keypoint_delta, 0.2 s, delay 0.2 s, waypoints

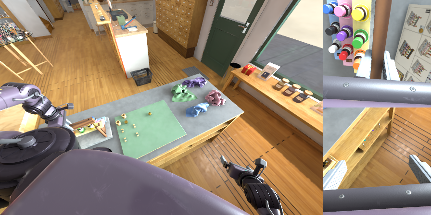R 370 602 107, 27 77 59, 91 0 -41, 110. L -531 569 292, 1 100 0, 43 0 -90, 17. Base. Camera 835, 0 79 61, 100 0 0

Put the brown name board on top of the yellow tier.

R501500500499500500499500501 L499505499494499518510499486 B500500500
